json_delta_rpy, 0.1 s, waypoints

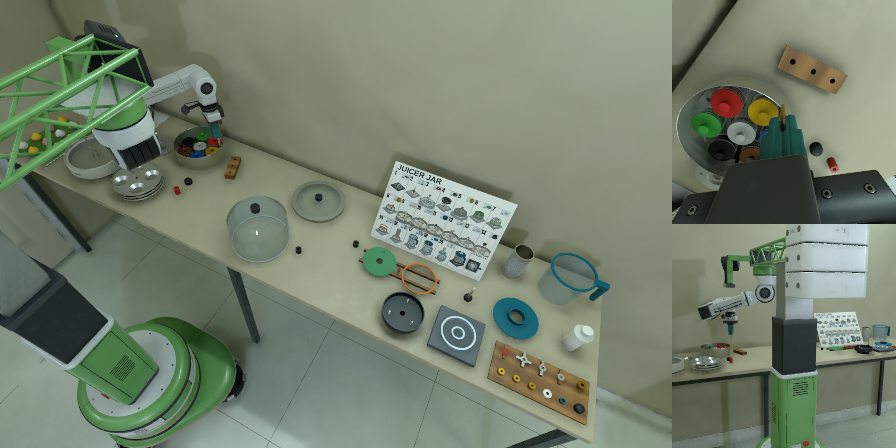R 751 124 977, 0 -1 -100, -56 -83 1, 5. Base. Camera -149 -815 1977, 57 24 -79, 45 -89 4

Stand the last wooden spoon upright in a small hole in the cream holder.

{"arm": {"position": {"x": 35.2, "y": 49.9, "z": -0.8}, "rotation": {"roll": 0.2, "pitch": 0.0, "yaw": 13.2}, "grip": 0.00}, "base": {"forward": 0.1, "left": -0.3, "turn_left": 0.0}}
